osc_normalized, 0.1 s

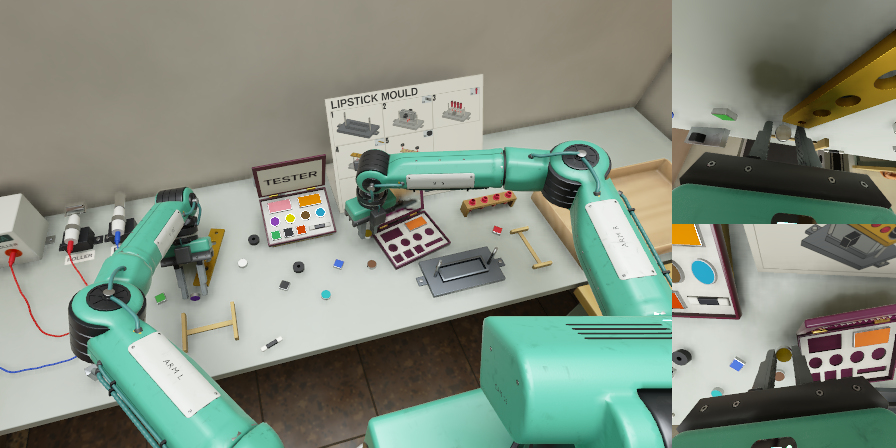R 632 -6 52, 0 1 -100, 22 -97 -1, 23. L 589 427 16, -71 2 -70, -3 -100 0, 33. Base. Camera 56 218 886, 59 -15 -80, -25 -97 0

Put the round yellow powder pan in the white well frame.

[-0.035, -0.127, 0.018, 0.000, 0.000, 0.000, 0.63, 0.000, 0.000, 0.000, 0.000, 0.000, 0.000, 0.33, 0.000, 0.000, 0.000]
